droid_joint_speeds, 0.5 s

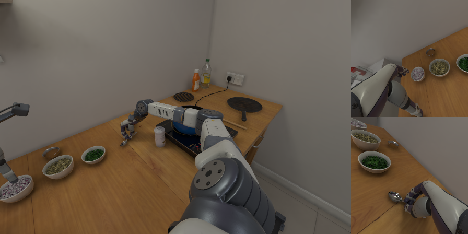R joints 45 68 -45 73 92 -53 -12, 596 -496 817, -2 17 -98, 99 14 0, 2, tips 15 39 125, 23 56 125, 6 55 126, -10 40 61, -21 39 55. L joints 84 0 -65 77 43 -98 63, 619 -83 1012, 0 0 -100, -100 0 0, 96, tips 15 12 123, 21 -106 124, 4 -106 125, -13 -107 122, -28 -104 102. Torso joints 612. Base. Head -63 33. Camera 90 -79 1343, 38 -75 -55, -89 -46 0

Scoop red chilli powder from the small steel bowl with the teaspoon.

[0.15, 0.05, 0.01, 0.07, -0.15, -0.17, 0.19, 1.00, 0.000, 0.000, 0.000, 0.000, 0.000, 0.000, 0.000, 0.000, 0.000, 0.000, 0.001, -0.006, -0.002, 0.001, -0.004, 0.00, 0.00, 0.00, 0.00, 0.00, 0.00, 0.00, 0.00, 0.000, 0.000, 0.000, 0.000, 0.000, 0.000, 0.000, 0.000, 0.000, 0.000, 0.000, 0.000, 0.000, 0.000, 0.000, 0.000, 0.000, 0.000, 0.000, 0.00, 0.00]
